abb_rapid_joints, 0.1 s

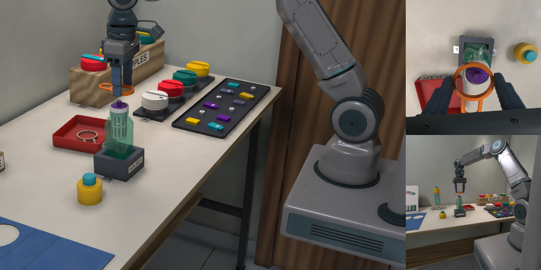R joints 3 33 37 76 -19 77 26, 593 191 226, -1 1 -100, -13 99 1, 56. Torso joints 442. Base. Camera -26 1347 746, 30 -85 -44, -93 -36 6
MoveAbsJ [3.4,33.3,36.7,76.0,-18.9,77.2,25.6], vmax, fine, tool0;
g_MoveTo 56.4;
Set_torso [442.1];
Set_base [0.0,0.0,0.0];

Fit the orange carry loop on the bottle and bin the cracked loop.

MoveAbsJ [2.7,34.7,37.0,76.6,-20.3,75.2,26.0], vmax, fine, tool0;
g_MoveTo 53.1;
Set_base [0.1,0.0,0.0];
